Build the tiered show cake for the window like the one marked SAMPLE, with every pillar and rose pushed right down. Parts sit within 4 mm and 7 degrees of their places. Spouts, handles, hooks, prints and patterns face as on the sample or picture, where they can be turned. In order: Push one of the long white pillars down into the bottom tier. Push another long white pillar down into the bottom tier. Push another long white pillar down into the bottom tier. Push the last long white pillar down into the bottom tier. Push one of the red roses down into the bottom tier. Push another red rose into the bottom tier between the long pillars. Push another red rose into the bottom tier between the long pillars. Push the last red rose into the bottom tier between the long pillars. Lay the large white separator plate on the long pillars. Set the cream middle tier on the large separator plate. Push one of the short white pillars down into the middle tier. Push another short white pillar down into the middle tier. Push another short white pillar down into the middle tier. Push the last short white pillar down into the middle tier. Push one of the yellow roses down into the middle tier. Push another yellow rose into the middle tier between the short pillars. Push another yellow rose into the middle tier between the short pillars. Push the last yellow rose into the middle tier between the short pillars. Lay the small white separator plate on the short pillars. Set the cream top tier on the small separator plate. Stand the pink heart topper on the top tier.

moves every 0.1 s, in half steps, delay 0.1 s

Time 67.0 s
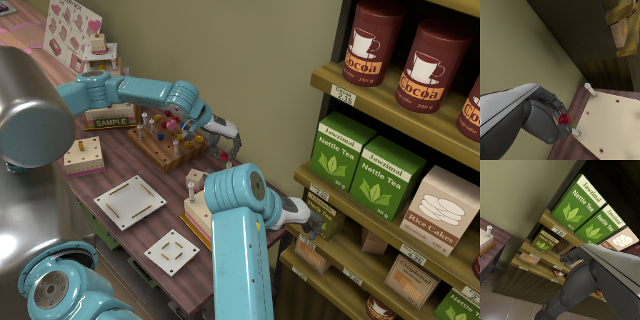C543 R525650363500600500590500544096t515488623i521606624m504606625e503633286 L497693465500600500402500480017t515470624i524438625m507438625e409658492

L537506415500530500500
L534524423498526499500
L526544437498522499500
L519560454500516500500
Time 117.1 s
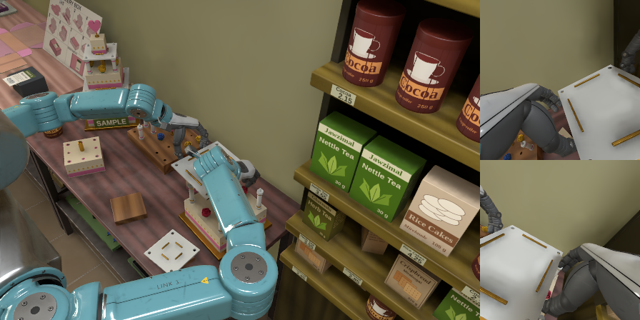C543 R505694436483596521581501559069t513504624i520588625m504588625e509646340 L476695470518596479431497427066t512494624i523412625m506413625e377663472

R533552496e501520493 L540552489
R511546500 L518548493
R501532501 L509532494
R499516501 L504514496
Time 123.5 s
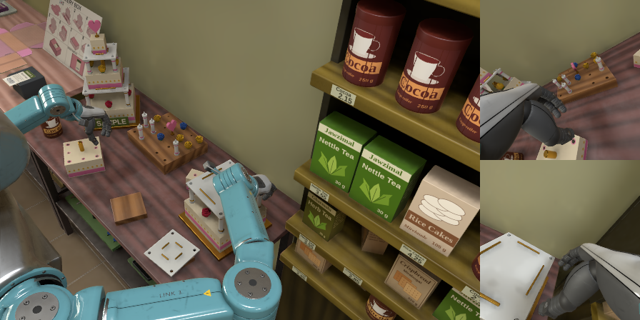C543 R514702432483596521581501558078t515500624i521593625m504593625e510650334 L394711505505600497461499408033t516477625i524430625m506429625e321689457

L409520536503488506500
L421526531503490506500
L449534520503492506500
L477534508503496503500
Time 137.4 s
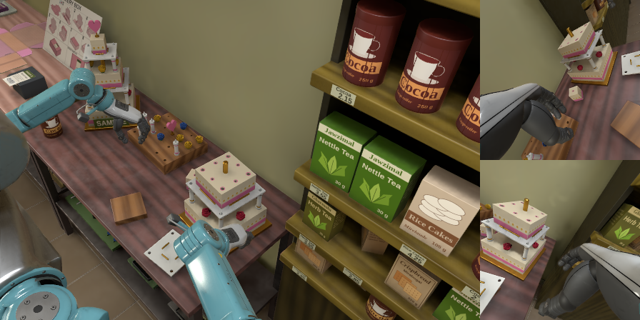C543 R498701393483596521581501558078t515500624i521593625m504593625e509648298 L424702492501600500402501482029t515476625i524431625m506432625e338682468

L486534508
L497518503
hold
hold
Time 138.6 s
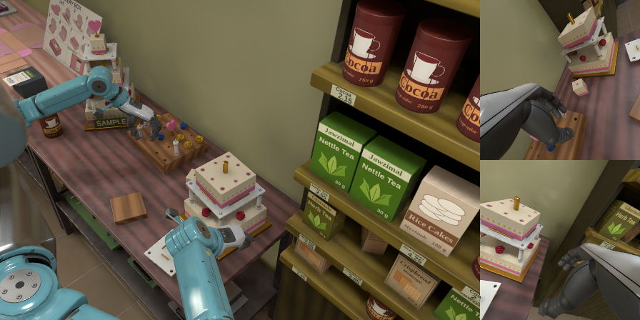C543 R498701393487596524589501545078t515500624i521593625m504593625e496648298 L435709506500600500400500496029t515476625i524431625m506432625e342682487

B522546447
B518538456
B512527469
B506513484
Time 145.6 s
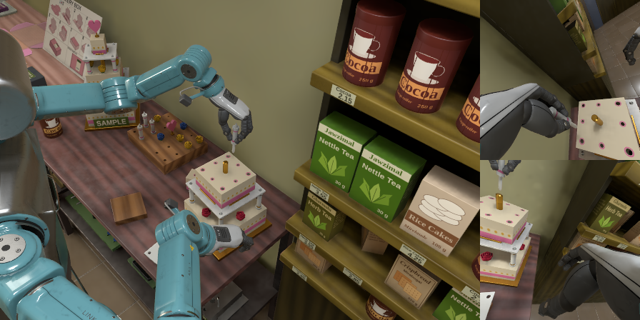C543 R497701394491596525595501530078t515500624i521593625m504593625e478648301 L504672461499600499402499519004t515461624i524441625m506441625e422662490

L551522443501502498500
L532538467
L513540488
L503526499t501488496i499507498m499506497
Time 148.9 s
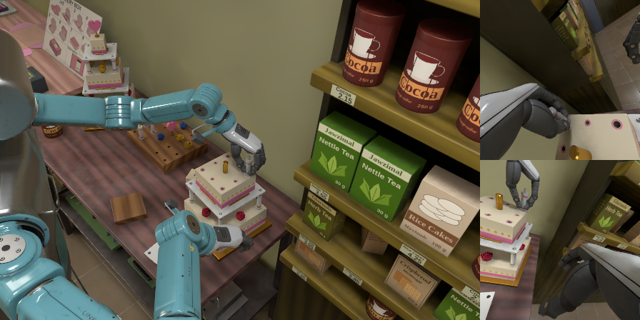C543 R497701394491596525595501530078t515500624i521593625m504593625e478648301 L512690450506600499402506520006t515462624i524441625m506442625e424671481

Lt500501500i500501500m500501500
Li500499500m500499500
Lt500502500i500499500m500498500
Lt500502500i500498500m500497500
Lt500503500i500497500m500497500
Lt500510500i500491500m500490501
L500502500i499490500m500488501
Lt500508500i499494500m500488501
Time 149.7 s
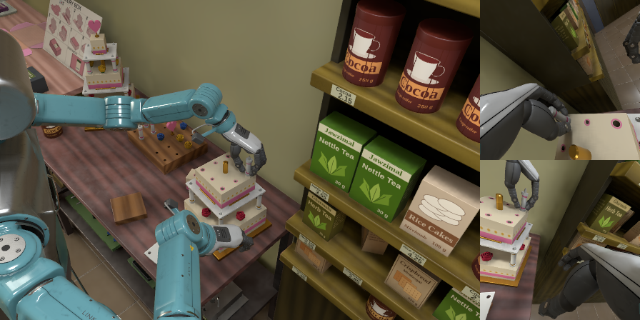C543 R497701394491596525595501530078t515500624i521593625m504593625e478648301 L512690451505600499402505520013t515466624i524437625m506439624e424671481

Li500499500m500498500
L500488500m500503500
L500470500
L500442500
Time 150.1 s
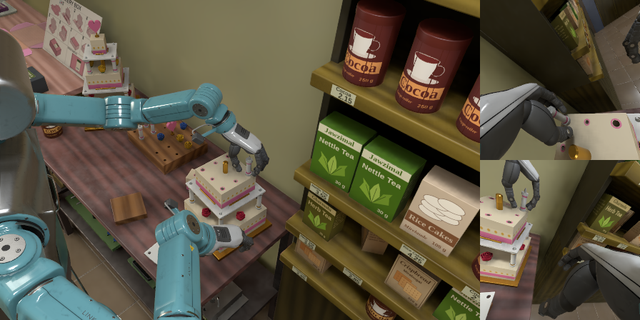C543 R497701394491596525595501530078t515500624i521593625m504593625e478648301 L512690451505600499402505520028t515474624i524432625m506430625e424670481

L500414500
L488416514500494500500e509450513
L465444538500484500500
L444482561499474502500
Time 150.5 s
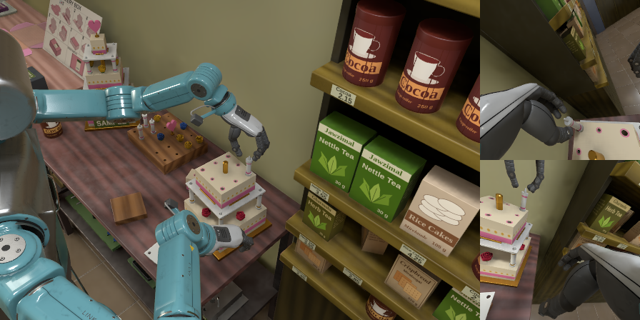C543 R497701394491596525595501530078t515500624i521593625m504593625e478648301 L511675451505600499402506519027t515474624i524432625m506432625e427662482

L434514577499470502500
L430532581499468502500
L427540582501466503500
L428540580501466503500
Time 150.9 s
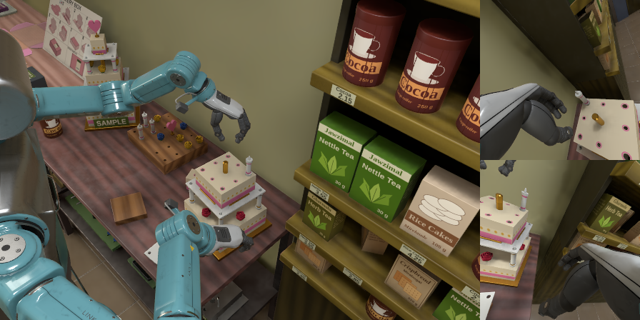C543 R497701394491596525595501530078t515500624i521593625m504593625e478648301 L498675466505600499400505498027t515474624i524432625m506432625e417668494

L428538580499466502500
L428538580498466504500
L428538580498466504500
L428538580501466503500
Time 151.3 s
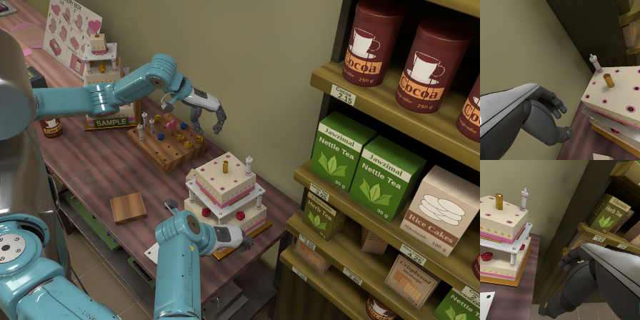C543 R497701394491596525595501530078t515500624i521593625m504593625e478648301 L483683484504600500404504473027t515474624i524432625m506432625e403676504

L427538582501466503500e421516536
L428538580499466502500e418512533
L430538581499466502500
L428538580499466502500
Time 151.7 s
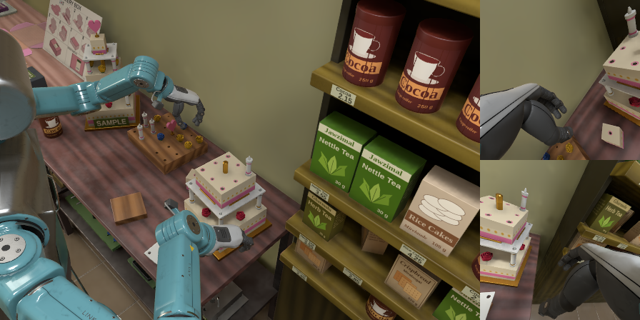C543 R497701394491596525595501530078t515500624i521593625m504593625e478648301 L467691501503600500414503450027t515474624i524432625m506432625e386680512

L428536580501466503500
L427538582500466504500
L428538580498466504500
L428538580499466502500
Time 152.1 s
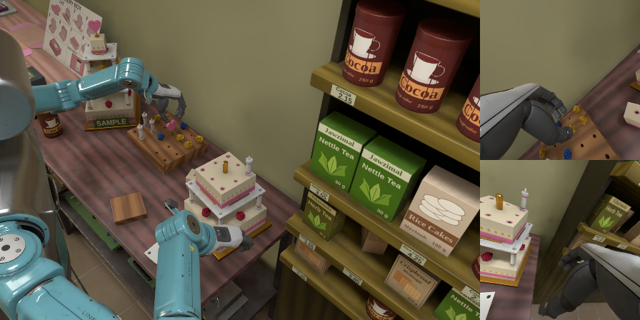C543 R497701394491596525595501530078t515500624i521593625m504593625e478648301 L450700520501600500431501428027t515474624i524432625m506432625e364681516

L428536580501466503500
L431540579501468503500e432478506
L436544573500470500500
L452546554500476500500
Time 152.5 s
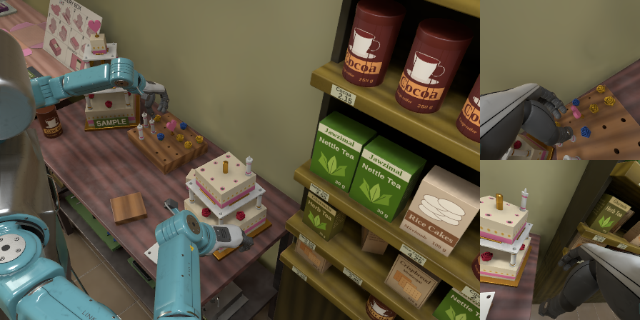C543 R497701394491596525595501530078t515500624i521593625m504593625e478648301 L436708535500600500448500415027t515474624i524432625m506432625e352679517

L474546529
L490536511502496501500
hold
hold
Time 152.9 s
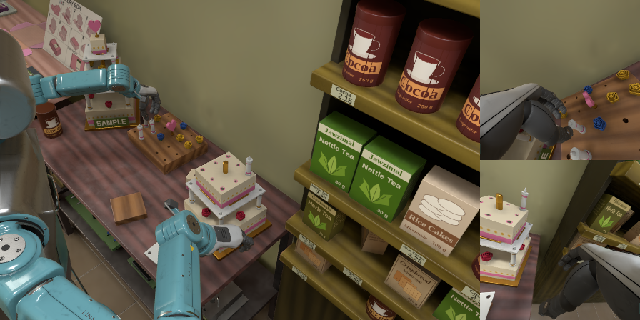C543 R497701394491596525595501530078t515500624i521593625m504593625e478648301 L429717543500600500458500409027t515474624i524432625m506432625e346678516

hold
L503518499
L504536500
L504554500
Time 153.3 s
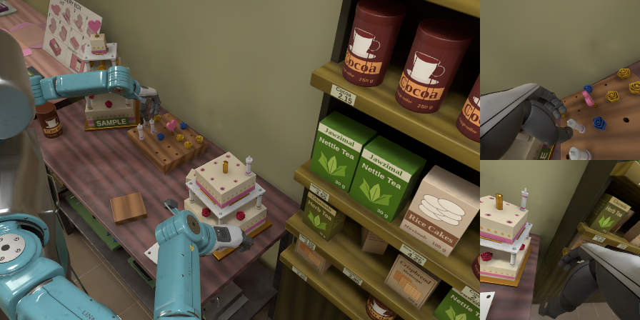C543 R497701394491596525595501530078t515500624i521593625m504593625e478648301 L430718543500600500458500409027t515474624i524432625m506432625e346679516

L502560501
L500558500
L498544499
L498524499
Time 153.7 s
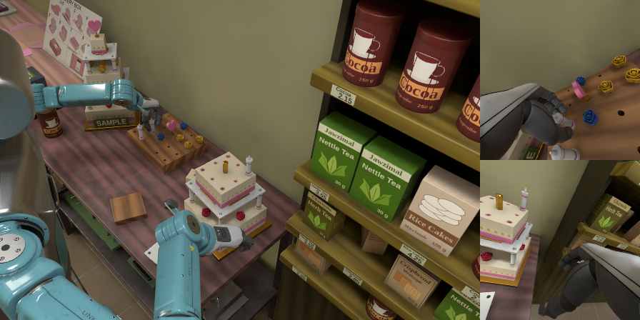C543 R497701394491596525595501530078t515500624i521593625m504593625e478648301 L430730543500600500458500409027t515474624i524432625m506432625e346683513

L500508500
hold
hold
Lt500498500i500502500m500502500
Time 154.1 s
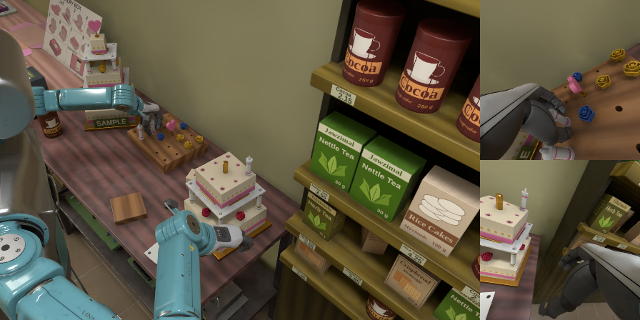C543 R497701394491596525595501530078t515500624i521593625m504593625e478648301 L430733543500600500458500409027t515474624i524432625m506432625e346685513

Lt500496500i500504500m500504500
Lm500504500
Lt500496500i500504500m500504500
Lt500497500i500504500m500504500
Lt500497500i500504500m500504500
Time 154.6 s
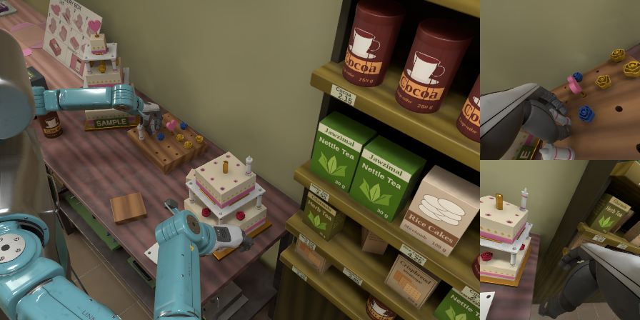C543 R497701394491596525595501530078t515500624i521593625m504593625e478648301 L430733543500600500458500409018t515470624i524436625m506437625e346685513

Lt500497500i500504500m500504500
Lt500497500i500504500m500504500
Lt500497500i500504500m500504500
Lt500497500i500504500m500504500
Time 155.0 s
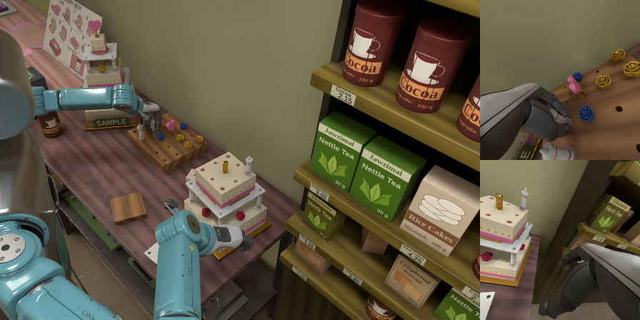C543 R497701394491596525595501530078t515500624i521593625m504593625e478648301 L430733543500600500458500409009t515466624i524442625m506442625e346685513

Lt500501500i500504500m501500500
Li499505500m500499500
Lt500499500i499500500m500501499
Lt500492498i499502498m499504498
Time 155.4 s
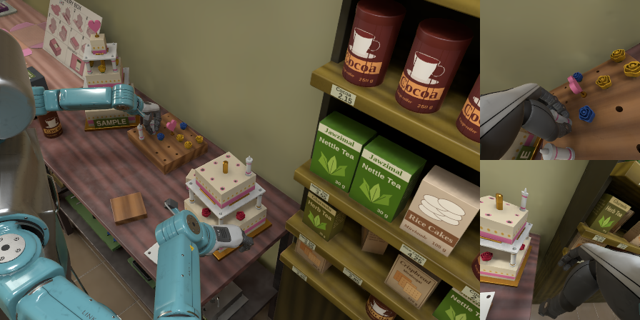C543 R497701394491596525595501530078t515500624i521593625m504593625e478648301 L430733543500600500458500409009t515467624i524445626m507442625e346685513

Lt501489497i499503498m500506498
Lt500491497
Lt500491498i499504499m500507498
Lt501489497i499505498m499508497
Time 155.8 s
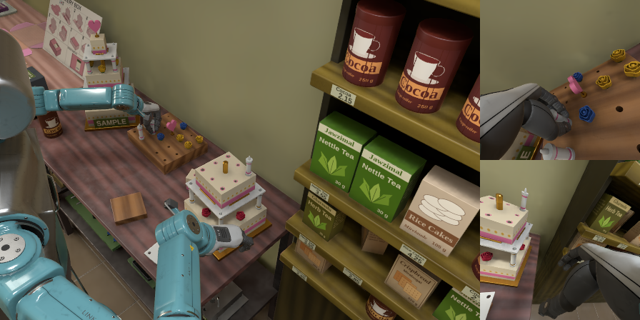C543 R497701394491596525595501530078t515500624i521593625m504593625e478648301 L430733543500600500458500409007t516465624i524444625m507442626e346685513

L501498498
L501482498t501487496i499506498m499508496
L500460500m500509496
L500438500
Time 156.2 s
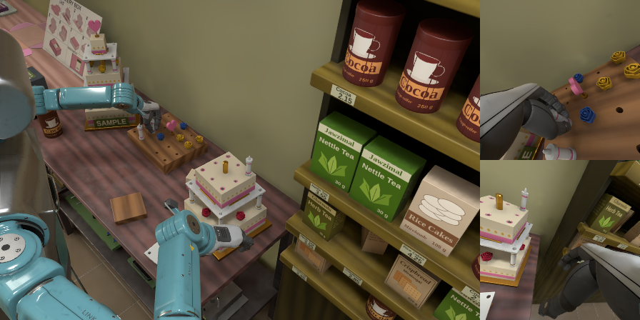C543 R497701394491596525595501530078t515500624i521593625m504593625e478648301 L430731543500600500458500409006t516464624i524445625m506442626e346684513

L503426495i498506498
L509420487497504501500e511472519
L517420475499510502500t500489496m499506497
L529428456500518500500
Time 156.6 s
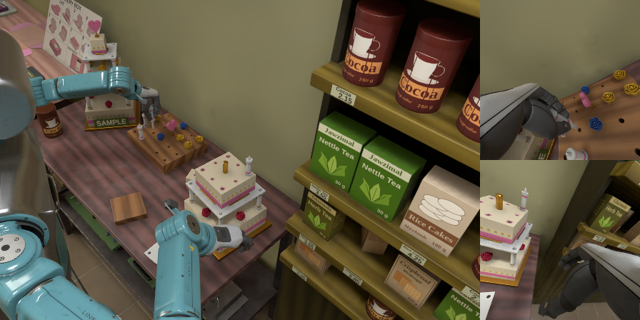C543 R497701394491596525595501530078t515500624i521593625m504593625e478648301 L431715541500600500456500410004t515464624i524445625m506444625e347679516

L540438435500526500500
L549450422500532500500
L556460412500534500500
L558464408498536499500
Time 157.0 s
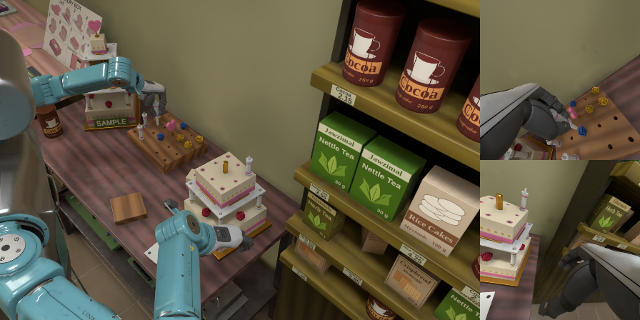C543 R497701394491596525595501530078t515500624i521593625m504593625e478648301 L440702527500600500439500421004t515464624i523445625m506444625e355679518

L558464408497536501500
L558464408499536502500
L559464406500536500500
L558466408498536499500
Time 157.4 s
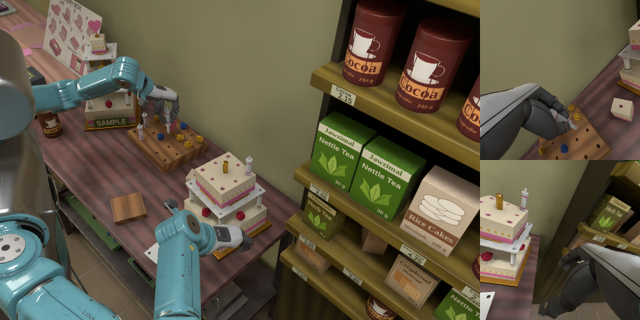C543 R497701394491596525595501530078t515500624i521593625m504593625e478648301 L454694504500600500419500442004t515464624i523445625m506444625e375681515

L558466408498536499500
L558466408500536500500
L558464408500536500500e581482474
L558464408498536499500e578478470
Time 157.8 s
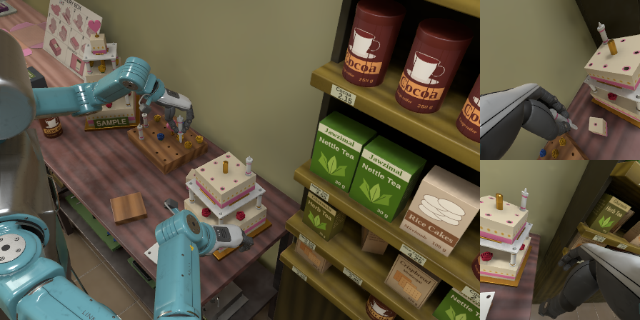C543 R497701394491596525595501530078t515500624i521593625m504593625e478648301 L465687487500600500407500463004t515464624i523445625m506444625e389680510

L558464408498536499500
L556464407498536499500
L556464407501536498500
L558466408501538498500
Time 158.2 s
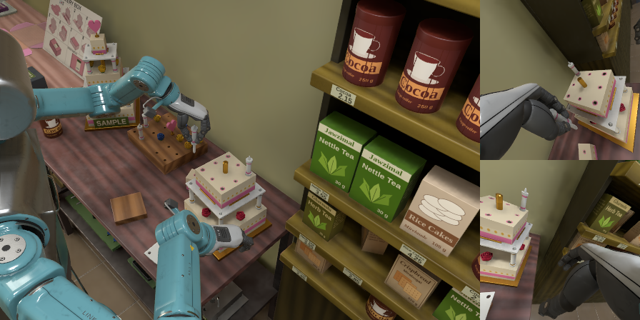C543 R497701394491596525595501530078t515500624i521593625m504593625e478648301 L478679465500600500400500492004t515464624i523445625m506444625e409674500

L558466408498536499500t501488496m500507497
L558464408498536499500t501486496m500508497e556444461
L555470409498536499500t502485495i499507497m500508496e546428472
L549492422498530499500t502484495m500509496e533452470
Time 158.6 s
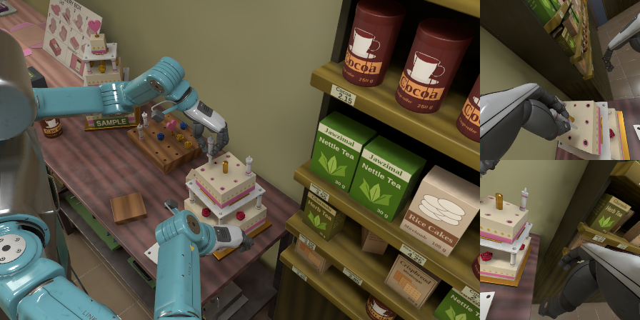C543 R497701394491596525595501530078t515500624i521593625m504593625e478648301 L489672448499600500401499516004t515464624i524445625m506444625e419666492

L539518437498524499500i498508497
L523538463498516499500i498507498
L510542485
L503528499t500489496i499505498m500507496
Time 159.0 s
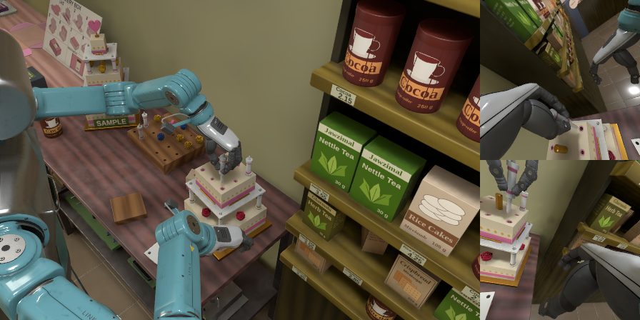C543 R497701394491596525595501530078t515500624i521593625m504593625e478648301 L496678436499600500405499531004t515464624i524445625m506444625e425663486

hold
L500500500501500498500m499507497
hold
L499500502
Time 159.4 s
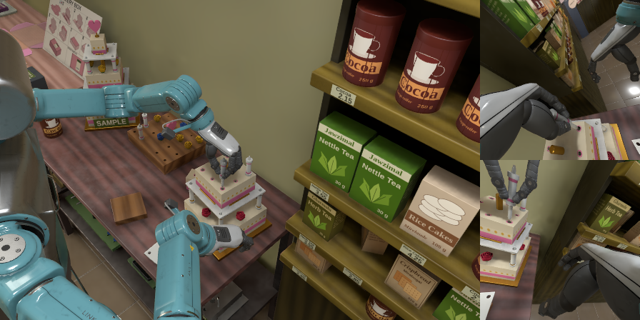C543 R497701394491596525595501530078t515500624i521593625m504593625e478648301 L496679436500600500405500531004t515464624i524446625m506444625e424664486

L497506501499500497500
L496512500500500496500
L496518498500500496500
L498518499
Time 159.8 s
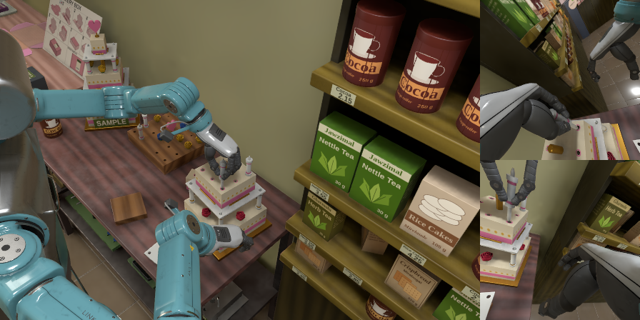C543 R497701394491596525595501530078t515500624i521593625m504593625e478648301 L496680436502600500405502531004t515464624i524446625m506444625e423665487

L500512500
hold
Lt501488496m500507496
Lt502486495i498506498m500508496
